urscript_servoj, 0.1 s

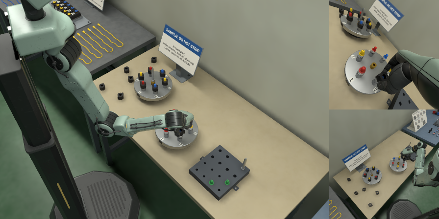R joints 39 13 106 39 -108 -64, 505 -185 1002, 0 0 -100, 75 66 0, 16, tips 20 32 148, 20 80 150, 8 54 78, -14 51 69. Torso joints 768. Base. Camera 41 -1093 2328, 25 60 -75, 92 -39 0
servoj([0.6830, 0.2328, 1.8560, 0.6759, -1.8859, -1.1233])
rq_move(221)
set_thumb([0.020, 0.032, 0.148])
set_index([0.020, 0.080, 0.150])
set_middle([0.008, 0.054, 0.078])
set_ring([-0.014, 0.051, 0.069])
set_torso([0.768])
set_base([0.000, 0.000, 0.0000])

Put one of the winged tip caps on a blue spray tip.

servoj([0.6849, 0.2291, 1.8563, 0.6755, -1.8837, -1.1273])
rq_move(254)
set_thumb([0.020, 0.037, 0.147])
set_index([0.021, 0.075, 0.149])
set_base([0.000, 0.000, -0.0002])
